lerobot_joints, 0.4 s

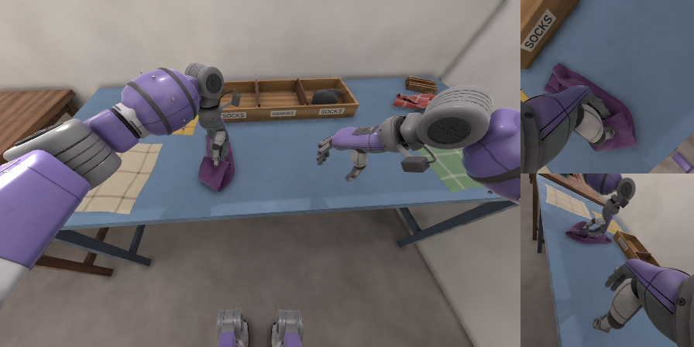R joints 77 70 -50 126 75 -60 5, 451 -191 102, 0 0 -100, 70 72 0, 62, tips 15 8 125, 21 86 125, 4 86 126, -13 86 122. L joints 100 24 -70 67 74 -104 32, 515 130 44, -76 12 -64, -64 10 77, 8, tips 16 -38 123, 21 -60 125, 4 -61 125, -12 -60 122. Torso joints 362. Base. Head 0 54. Camera 179 0 452, 59 0 -81, 0 -100 0
{"right_j1.pos": 77.4, "right_j2.pos": 69.9, "right_j3.pos": -49.6, "right_j4.pos": 125.8, "right_j5.pos": 75.0, "right_j6.pos": -60.0, "right_j7.pos": 4.8, "right_grip.pos": 65, "right_thumb_x.pos": 15.0, "right_thumb_y.pos": 8.2, "right_thumb_z.pos": 124.6, "right_index_x.pos": 20.8, "right_index_y.pos": 85.6, "right_index_z.pos": 125.4, "right_middle_x.pos": 4.0, "right_middle_y.pos": 85.6, "right_middle_z.pos": 125.5, "right_ring_x.pos": -12.7, "right_ring_y.pos": 86.0, "right_ring_z.pos": 121.6, "left_j1.pos": 100.0, "left_j2.pos": 23.8, "left_j3.pos": -69.6, "left_j4.pos": 67.2, "left_j5.pos": 74.3, "left_j6.pos": -103.8, "left_j7.pos": 31.5, "left_grip.pos": 8, "left_thumb_x.pos": 15.7, "left_thumb_y.pos": -37.9, "left_thumb_z.pos": 122.9, "left_index_x.pos": 21.1, "left_index_y.pos": -60.1, "left_index_z.pos": 124.6, "left_middle_x.pos": 4.3, "left_middle_y.pos": -61.0, "left_middle_z.pos": 124.6, "left_ring_x.pos": -12.2, "left_ring_y.pos": -59.5, "left_ring_z.pos": 121.9, "t1.pos": 362.4, "forward.pos": 0.0, "left.pos": 0.0, "turn_left.pos": 0.0, "pan.pos": 0.0, "tilt.pos": 54.0}

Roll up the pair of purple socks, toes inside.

{"right_j1.pos": 77.4, "right_j2.pos": 69.9, "right_j3.pos": -49.6, "right_j4.pos": 125.8, "right_j5.pos": 75.0, "right_j6.pos": -60.0, "right_j7.pos": 4.7, "right_grip.pos": 65, "right_thumb_x.pos": 15.0, "right_thumb_y.pos": 8.2, "right_thumb_z.pos": 124.6, "right_index_x.pos": 20.7, "right_index_y.pos": 85.9, "right_index_z.pos": 125.4, "right_middle_x.pos": 4.0, "right_middle_y.pos": 85.8, "right_middle_z.pos": 125.5, "right_ring_x.pos": -12.7, "right_ring_y.pos": 86.2, "right_ring_z.pos": 121.6, "left_j1.pos": 100.9, "left_j2.pos": 24.1, "left_j3.pos": -68.9, "left_j4.pos": 68.2, "left_j5.pos": 73.1, "left_j6.pos": -102.3, "left_j7.pos": 31.7, "left_grip.pos": 26, "left_thumb_x.pos": 14.6, "left_thumb_y.pos": -26.7, "left_thumb_z.pos": 124.7, "left_index_x.pos": 21.2, "left_index_y.pos": -67.5, "left_index_z.pos": 125.5, "left_middle_x.pos": 4.3, "left_middle_y.pos": -66.7, "left_middle_z.pos": 125.5, "left_ring_x.pos": -12.2, "left_ring_y.pos": -67.1, "left_ring_z.pos": 121.9, "t1.pos": 362.4, "forward.pos": -0.1, "left.pos": 0.0, "turn_left.pos": 0.0, "pan.pos": -0.1, "tilt.pos": 54.0}
